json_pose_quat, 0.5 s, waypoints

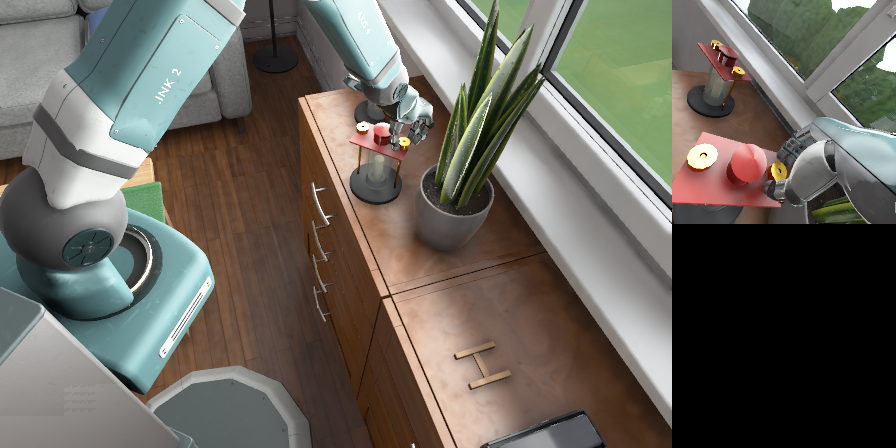R 617 -251 163, 2 5 -100, 85 -52 -1, 32, tips 15 23 125, 21 71 125, 4 71 125. Base. Camera -91 -354 810, 56 19 -80, 37 -93 3
{"arm": {"position": [0.617, -0.251, 0.163], "rotation": [0.018, -0.872, -0.489, -0.021], "gripper": 0.032, "thumb": [0.015, 0.023, 0.125], "index": [0.021, 0.071, 0.125], "middle": [0.004, 0.071, 0.125]}, "base": [0.000, 0.000, 0.000]}

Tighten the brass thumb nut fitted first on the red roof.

{"arm": {"position": [0.617, -0.250, 0.162], "rotation": [-0.034, -0.795, -0.603, 0.060], "gripper": 0.033, "middle": [0.004, 0.070, 0.125]}, "base": [-0.001, -0.001, 0.000]}
